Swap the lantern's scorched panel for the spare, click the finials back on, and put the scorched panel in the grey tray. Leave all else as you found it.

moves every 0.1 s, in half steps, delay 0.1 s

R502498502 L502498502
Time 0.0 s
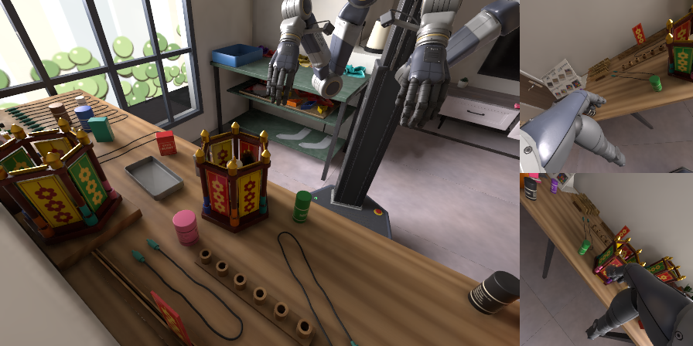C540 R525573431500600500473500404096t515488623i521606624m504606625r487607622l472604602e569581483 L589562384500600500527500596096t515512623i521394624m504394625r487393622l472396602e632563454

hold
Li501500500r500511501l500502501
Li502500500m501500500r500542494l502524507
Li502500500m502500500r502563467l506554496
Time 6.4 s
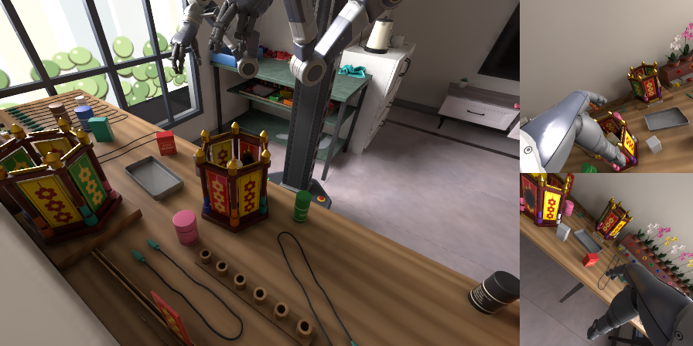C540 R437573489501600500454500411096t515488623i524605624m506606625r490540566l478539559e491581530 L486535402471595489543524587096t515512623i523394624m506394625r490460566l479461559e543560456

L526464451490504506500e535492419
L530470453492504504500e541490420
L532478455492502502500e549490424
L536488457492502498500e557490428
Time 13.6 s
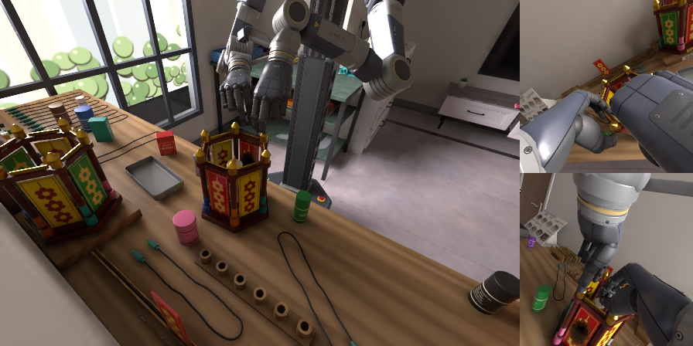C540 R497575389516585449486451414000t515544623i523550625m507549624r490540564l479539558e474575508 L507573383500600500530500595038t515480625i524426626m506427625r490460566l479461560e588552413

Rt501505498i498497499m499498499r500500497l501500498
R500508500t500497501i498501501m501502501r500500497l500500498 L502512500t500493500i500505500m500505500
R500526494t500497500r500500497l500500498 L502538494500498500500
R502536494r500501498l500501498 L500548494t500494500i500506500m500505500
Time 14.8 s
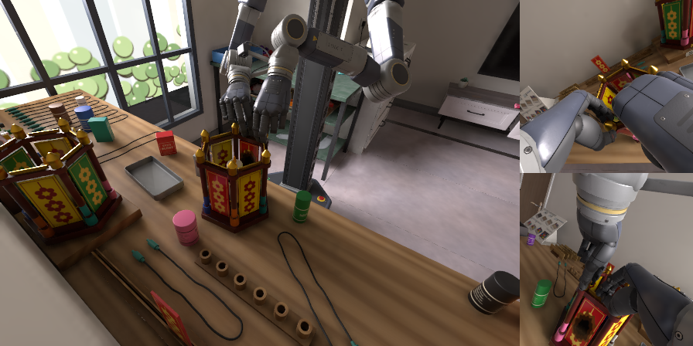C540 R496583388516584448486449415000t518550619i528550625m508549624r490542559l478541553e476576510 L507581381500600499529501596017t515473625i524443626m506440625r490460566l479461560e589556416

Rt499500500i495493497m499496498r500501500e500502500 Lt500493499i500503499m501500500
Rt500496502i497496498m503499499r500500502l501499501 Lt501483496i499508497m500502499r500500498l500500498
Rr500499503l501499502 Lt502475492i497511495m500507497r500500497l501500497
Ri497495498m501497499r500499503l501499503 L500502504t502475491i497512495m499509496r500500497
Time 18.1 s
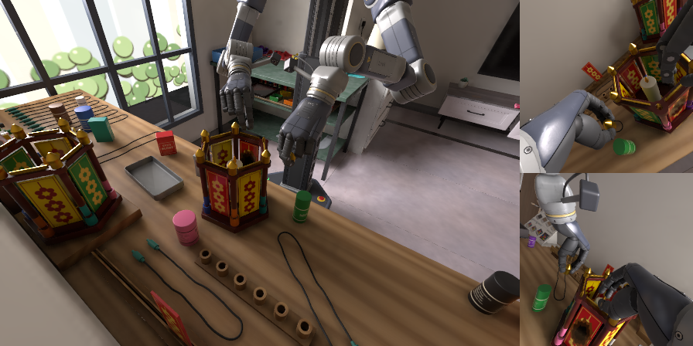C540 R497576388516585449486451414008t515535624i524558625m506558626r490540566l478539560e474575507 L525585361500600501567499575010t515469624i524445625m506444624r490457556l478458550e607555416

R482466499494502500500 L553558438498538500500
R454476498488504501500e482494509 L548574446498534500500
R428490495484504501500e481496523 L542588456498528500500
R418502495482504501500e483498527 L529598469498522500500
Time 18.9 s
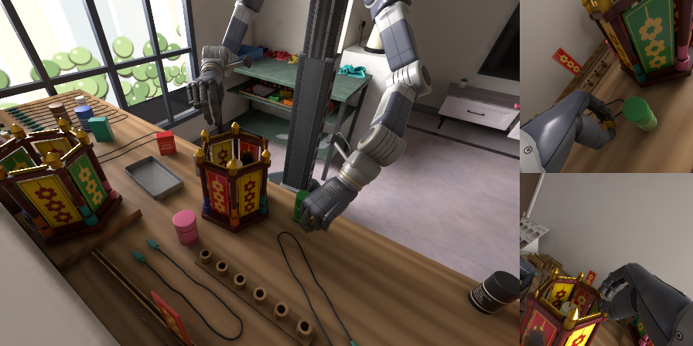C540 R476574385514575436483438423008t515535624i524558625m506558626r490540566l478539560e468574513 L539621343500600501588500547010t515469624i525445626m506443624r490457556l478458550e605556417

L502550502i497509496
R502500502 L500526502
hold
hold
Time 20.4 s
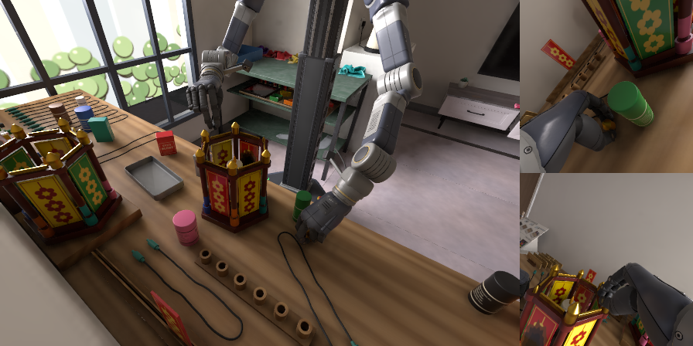C540 R476576385514575435483437424000t515541625i524552626m506551625r490540566l478539560e468574513 L539630343500600500588500547021t515474624i524438625m506438624r490457556l478459551e600558417

Rt501510496 Lt500510500r500503504l501502504
Rt500503499i499498499m500498499r500500497l501500497 Lt500506500r500501505l501501504
Rr500500497l500500498 Lt500501500r500499503l501500504
Rl500501498 Lt500494500r500499503
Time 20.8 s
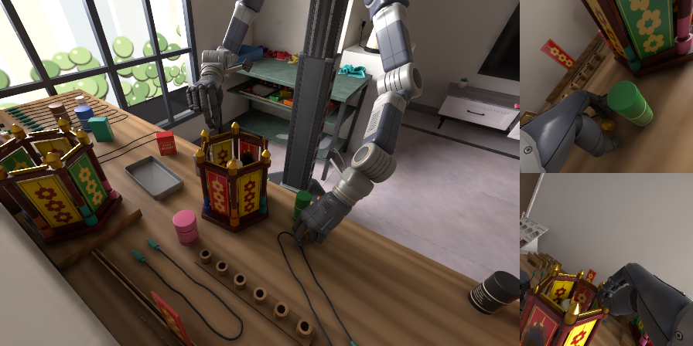C540 R476575385514575435483437424000t515542624i523550625m507550625r490540563l479539557e468574513 L539630343500600500588500547045t515487624i524427625m506427625r490461563l479461557e600558417

Rr500501498 Lt500487499i499503500m500503500r500499500l500499500
Lt501483498i499505499m500506499r500500497l500500497
Lt501485497i499506499
Lt500504501i500497501m500496501r500500502l500500502
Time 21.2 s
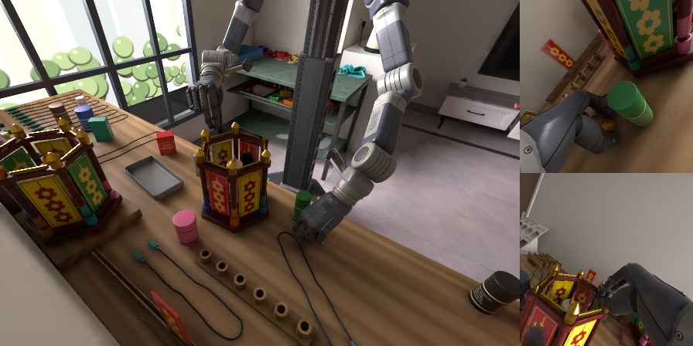C540 R476576385514575435483437424000t515542624i523551625m507550625r490541560l479540555e468574513 L539630343500600500588500547031t515476623i523430625m506430625r490459564l479460558e600558417

Lr500500502l500500502
Lr500500502
L502484502i501497500r500500501l501500501
L500460502
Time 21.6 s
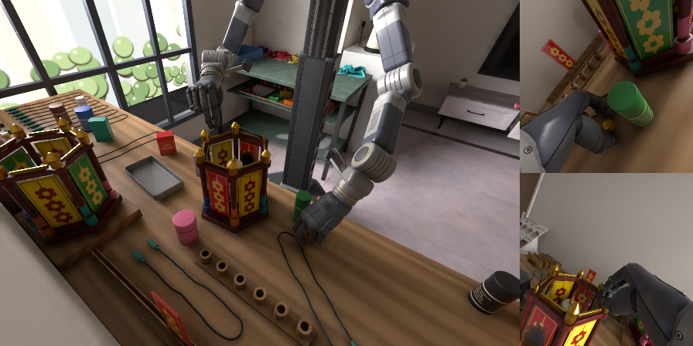C540 R476575385514575435483437424000t515542624i523551625m507550625r490541560l479540555e468574513 L539630343500600500588500547036t515479624i523428625m506427625r490460565l478461558e600558417

L500430502e528486491
L502408502e535478487
L502394502i500501500e531476485
L500392504e525474483
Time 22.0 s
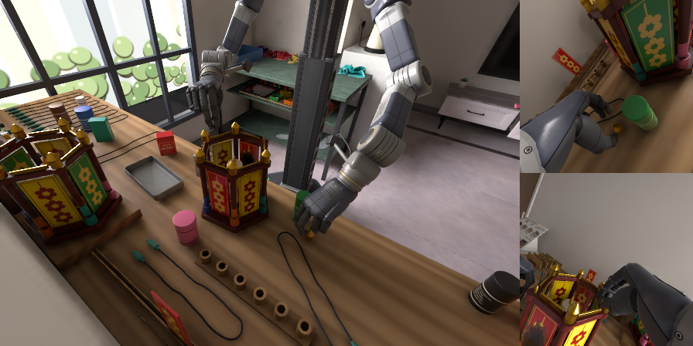C540 R476576385514575435483437424000t515542624i523551625m507550625r490541560l479540555e468574513 L539616343500600500588500547039t515480624i524426625m506426625r490460566l479461559e606555416

R500500502 L498392504e519470481
L496392506e515464479
L487394513500494500500
L475400527500486500500
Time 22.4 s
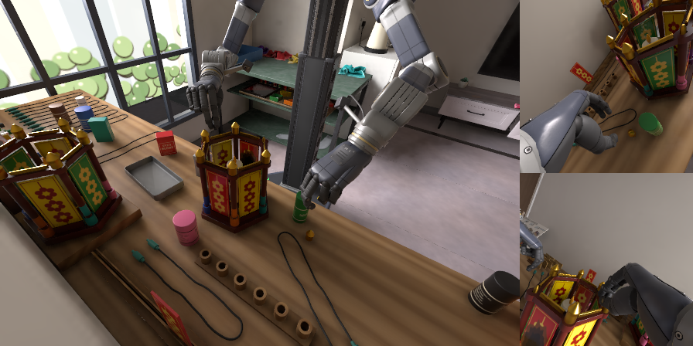C540 R476576385514575435483437424000t515542624i523551625m507550625r490541560l479540555e468574513 L539593343500600500588500547038t515480624i524427625m506426625r490460566l479461559e612549413

L458416542502476500500
L444436556502470500500
L433458563500466500500
L429476567500462500500e464498490
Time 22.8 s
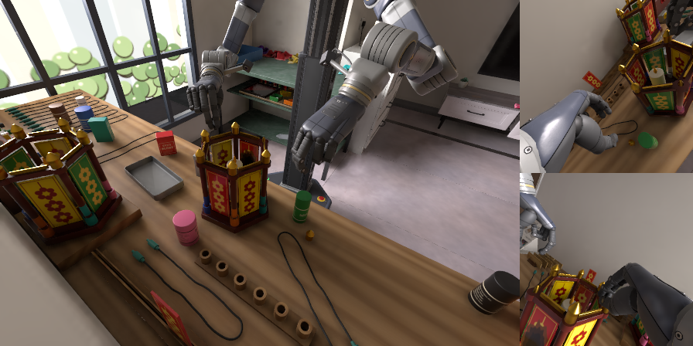C540 R476576385514575435483437424000t515542624i523551625m507550625r490541560l479540555e468574513 L530575352500600500580500560038t515480624i524427625m506426625r490460566l479461559e612546411

L431488567500462500500e454498488
L431492565500462500500e444500490
Rm499499500 L431492567502462500500e432498489
L431492567502462500500e424494491
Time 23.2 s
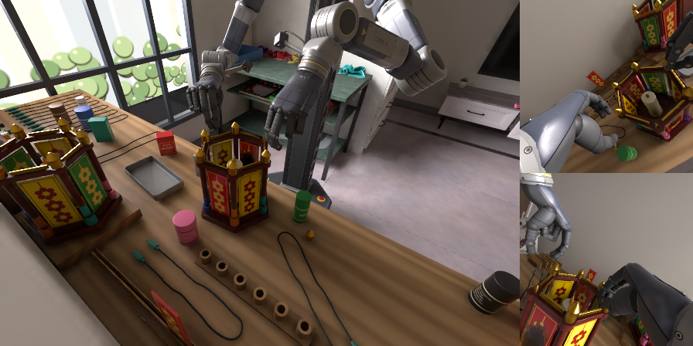C540 R476576385514575435483437424000t515542624i523551625m507550625r490541560l479540555e468574513 L515571366500600500560500580038t515480624i524427625m506426625r490460566l479461559e602546409

Rm500498499 L431492565500462500500e416492494
L433492565500464500500e410488498
L433494565500464500500e408484504
L433496567500462500500
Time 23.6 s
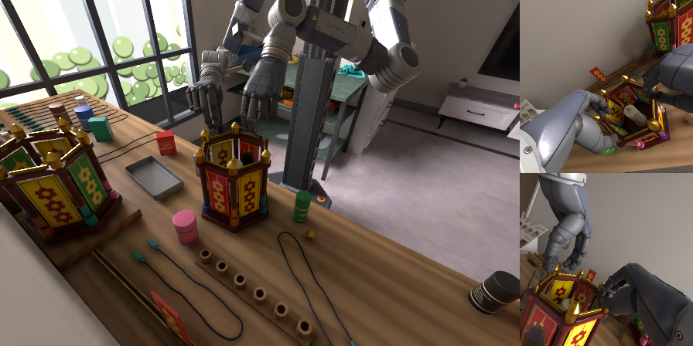C540 R476576385514575435483437424000t515542624i523551625m506550625r490541560l479540555e468574513 L501570380500600500535500594038t515480624i524427625m506426625r490460566l479461559e585544408

L446506556500468500500
L466522535500482500500
L485526515500492500500
L498514506
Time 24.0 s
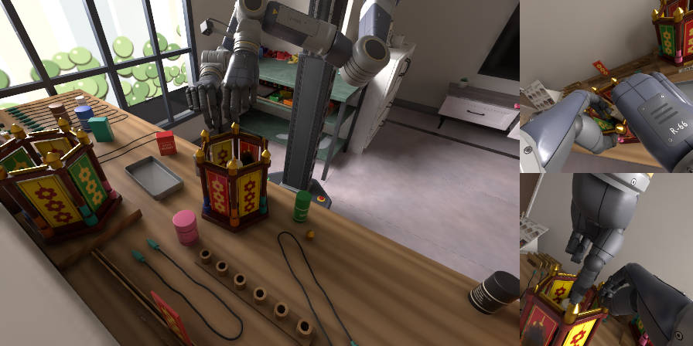C540 R476576385514575435483437424000t515542624i523551625m506550625r490541560l479540555e468574513 L489572391500600500514500599038t515480624i524427625m506426625r490460566l479461559e568543411

hold
Rm499499499
hold
Rm500498499
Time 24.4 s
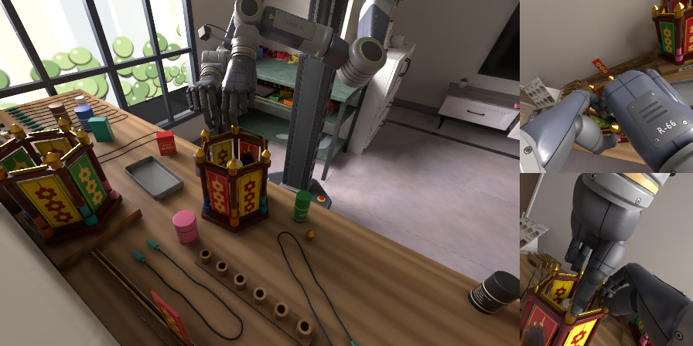C540 R476576385514575435483437424000t515542624i523551625m506550625r490541560l479540555e468574513 L488574392500600500513500599038t515480624i524427625m506426625r490460566l479461559e567543412

hold
L504498502
hold
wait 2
R504516500 L502524502t500495500i500505500m500505500
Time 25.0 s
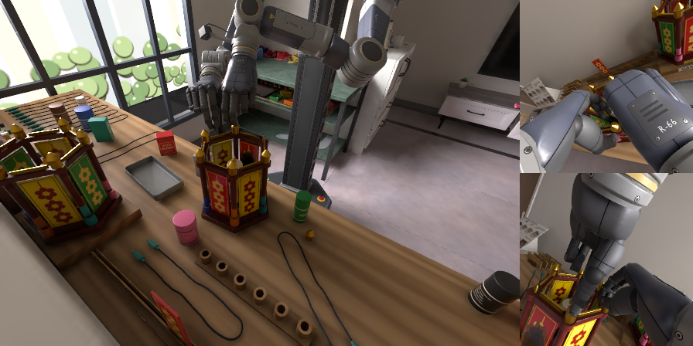C540 R476576385514575435483437424000t515542624i523551625m506550625r490541560l479540555e468574513 L488573392500600500513500599038t515480624i524427625m506426625r490460566l479461559e567543412

R504532500498500502500 L502546502
R504534502 L504542500i500505500m500506500
R502526502 L502522500500500502500t500496500i500505500m500506500
R500522502502500500500t500507498i499496499m499496498r499500501l500500501 L502510502t500496500i500505500m500506500
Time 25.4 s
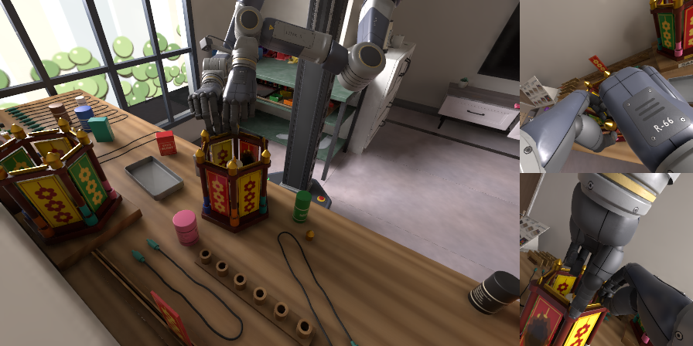C540 R476580385513574434484436425000t515543624i523551625m506550625r490541560l479540555e469575515 L488580392500600500513500599029t515475624i524432625m506432626r490460566l479461559e569547414

R500528500t502513494i498491497m499492496r499501500l500500501 Lt500496500i500505500m500506500
R500528496t502516493i497488495m499489494r500501498l500500499 Lt500496500i499500500m500506500
R500532496t501509496i498491496m499491496 Lt500496500m500506500
Rt500503499i499495498m499493498r500500499 Lt499496500m500502500
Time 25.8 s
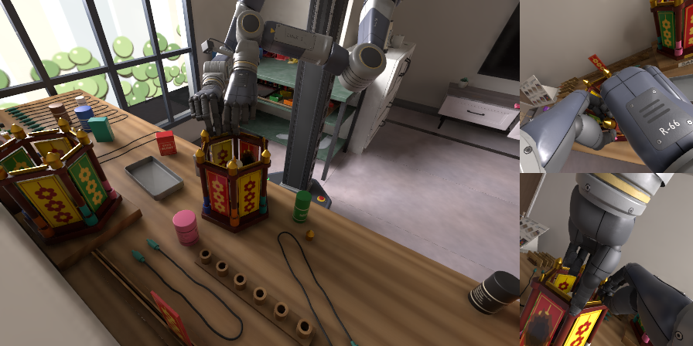C540 R476582385513573433484435426000t516547622i524552626m507552625r490541560l478540555e469575515 L489581392500600500513500599019t516471624i524435626m506439626r490460566l479461559e569547414

Rt500501500m499494499r500500501l500500501 Lt499496500m500500499
Rr500500502 Lt500496500m500500499
Rr500500502 Lt500499500i500501500m500503499
Ri498495498l501500501 L500500498t501491497i500506498m500508497r500500499l500500499
Lt502482493i499511497m499512495r500500497l500500497
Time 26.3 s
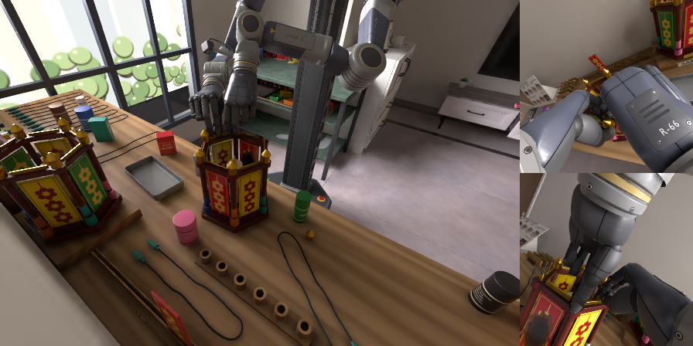C540 R476582385512573433484434426000t516547623i525552626m507552625r490541561l478540555e469575515 L489582392500600500513500599015t515467625i523435626m506440626r490460566l479461559e569547414

Rr500500501 L500496498t503476490i499512496m499514493
L498490498t501484494i499506498m499510495r500500497l501500497
L498486498t501484494r500500497
L498484498t501481493i499506498m499511495l501499498e496486492
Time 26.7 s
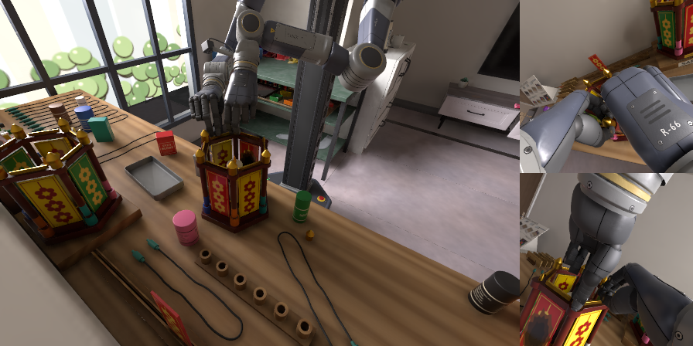C540 R476582385512573433484434426000t516547623i524553626m507552625r490541562l479540556e469575515 L489581392500600500513500599010t516465624i523439624m506442625r490460562l479461556e569547414

L500490498t502479492i499508498m500512495r500500497l500500498
L500494498t501486495i499505499m500509496l500500498
L500492498t500486495m500510496r500499497l500500498
L500488498i499506498l500499498
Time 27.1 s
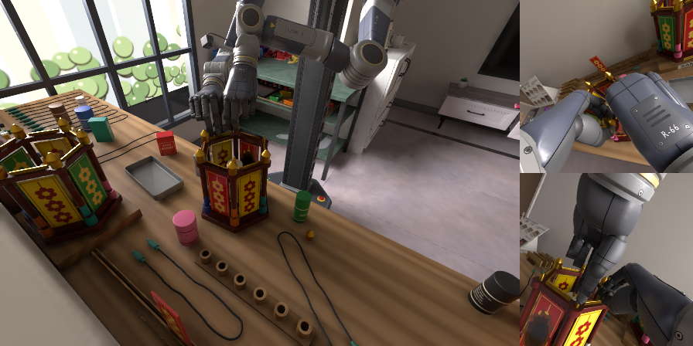C540 R476582385513573433484434426000t516547623i524553626m507552625r490541562l479540556e469575515 L489578392500600500513500599009t516464624i524438625m506441625r490460559l479460553e569545413

L500486498r500499498
L500486498
L500490498
Lt499486495r499499499l500499499
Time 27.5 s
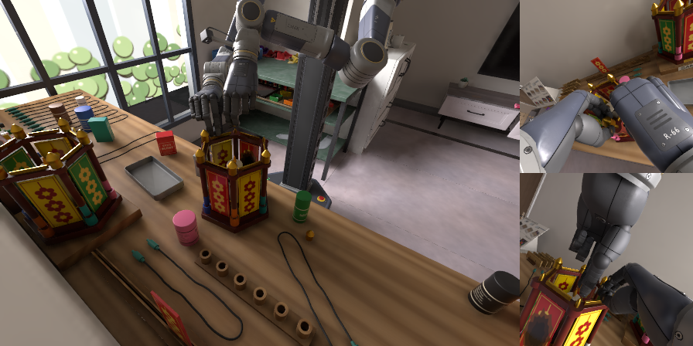C540 R476582385513573433484434426000t516547623i524553626m507552625r490541562l479540556e469575515 L489575392500600500513500599009t516464624i524438625m507441626r490459557l479459552e568544412

hold
hold
hold
hold
L498504496
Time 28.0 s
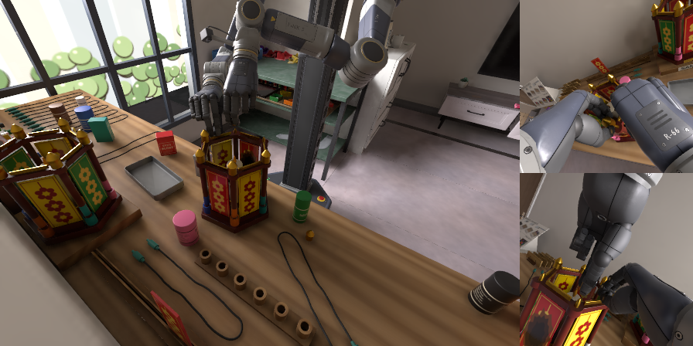C540 R476582385513573433484434426000t516547623i524553626m507552625r490541562l479540556e469575515 L489575392500600500513500599009t516464624i524438625m507441626r490458556l478458551e568544412

hold
hold
hold
R500524496m499494498l500500501 L502474496t498487495i499505498r500499499
R500514496t500497501i499498499m500498499r500499502 L508452490t498489496i499504499m499509496
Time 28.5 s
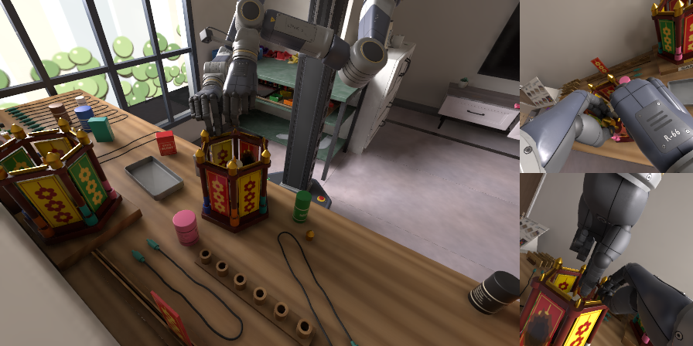C540 R476582385513573433484434426000t516547623i524553626m507552625r490541562l479540556e469575515 L488575392500600500513500599009t516464624i524438625m507441626r490458556l478458551e568544412

R500506496t500491502i500503500m500503500r500499503l500500502 L532464463500506500500t498490496i499503499m499508496
R500496498t500489502i500505500m500506500r500499503 L561490437500514500500t499491497e569502479
R502484498t499487502m500506500l500500502 L577508425500518500500i500502500m500507497e591510482
R502476500t499487502m500507501r500500501 L581516423500518500500t499492497e590516492
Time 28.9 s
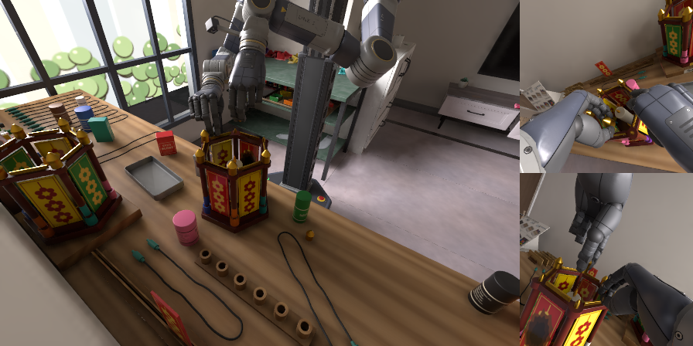C540 R476581385513574435484437424000t516545623i524556626m506553624r490540565l479540558e469575514 L495569384500600500518500598010t515465624i523438624m506442625r490457556l478458551e575543409

R500472502t499490502m500507502l500499501 L579518425500518500500t499491497e586516500
R504474504498498500500t500498501m500502501 L577518425500516500500t499490497i499503499e580514503
R512484509494488504500t500502500m500499500 L577518425500516500500t500489496m500508496e572510507
R519494513490476506500 L577518425500516502500t500488496i499504499e566508509
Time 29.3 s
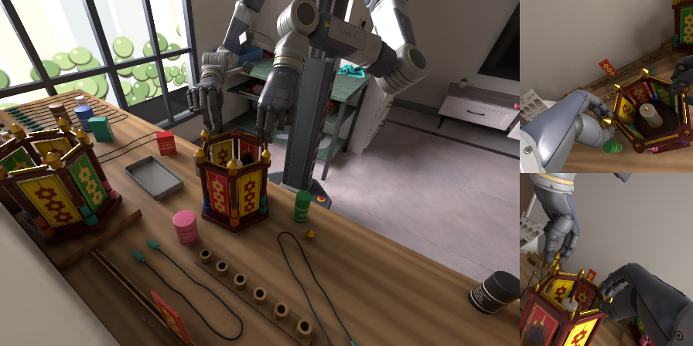C540 R476576385513575435484437424013t515532625i524558626m506560626r490540566l478539559e468574514 L512573367500600500531500595010t515465623i524438625m506441626r490457556l478458551e594546408

R521498517486470507500 L575520425500518502500e558504510
R521504519486470507500t500501500 L573522427498518500500e548502510
R517506519488472507500 L571528429498516500500e538500510
R513504517490476506500 L569542433500514500500e530502509
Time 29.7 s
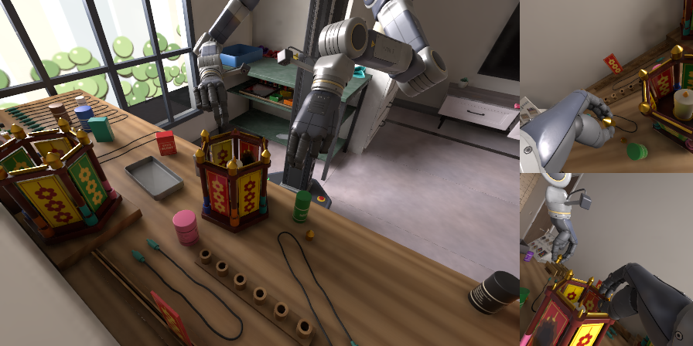C540 R481575387523569431503429429009t515534625i524558626m506559625r490540566l478539559e448560516 L528577350500600500543500590010t515465623i523438625m507441625r490457556l478458551e607547410

R509502512494484502500 L563562441500512500500
L550580452498512500500
L533594469498508500500
L519604487
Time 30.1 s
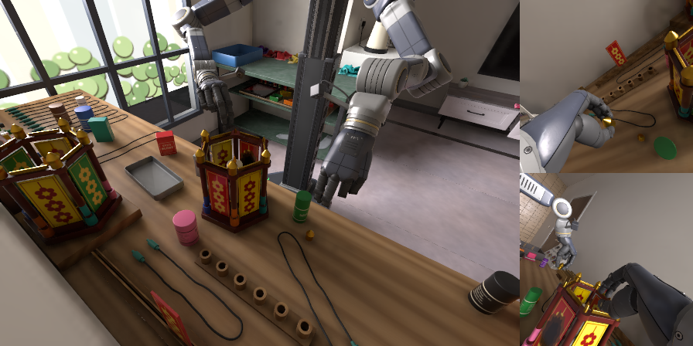C540 R483576389529566431512426434009t515535625i524558626m506559625r490540566l478539559e435543511 L541591336500600501552499586010t515465623i523438625m507441625r490457556l478458551e611549412

L506608498498502500500e481526513
L500608502e476520511
L500596502e472518507
L500580502
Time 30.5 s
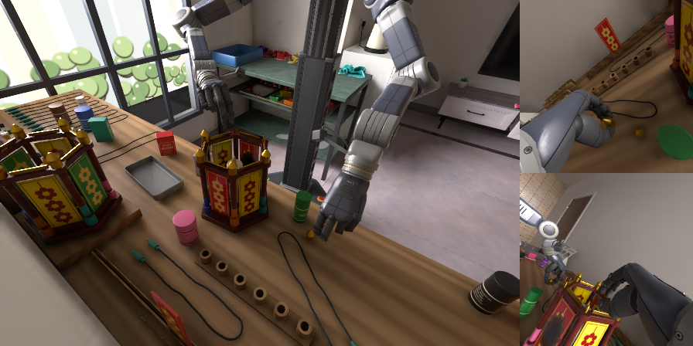C540 R483576390529566431512426434009t515535625i524558626m506559625r490540566l478539559e435543511 L543614334500600500554500584010t515465623i523438625m507441625r490457556l478458551e608554416

R502498502 L500562502
L500548504t500491498i500502499m499507497
L502528504t499493498i500501499m499506497
hold
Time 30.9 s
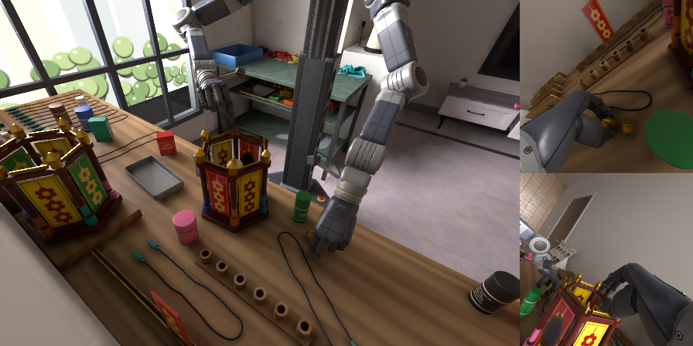C540 R483576389529566431512426434009t515535625i524558626m506559625r490540566l478539559e435543511 L543629334500600500554500584010t515465624i524438625m506441625r490457556l478458551e602557417

hold
Lt500490497i499502500m500506498
Lt500489496i499503499m500507497
Lt500488496
